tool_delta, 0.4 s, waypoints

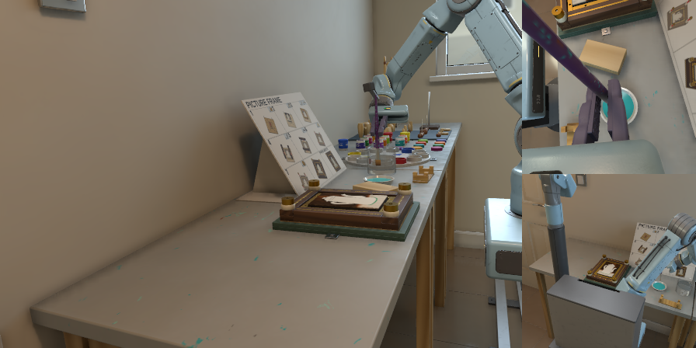R 305 153 1201, -37 57 -73, -89 -1 45, 9. Base. Camera 304, -1 20 98, 100 7 0

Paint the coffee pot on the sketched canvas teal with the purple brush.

R497500502500500500491 B500500500
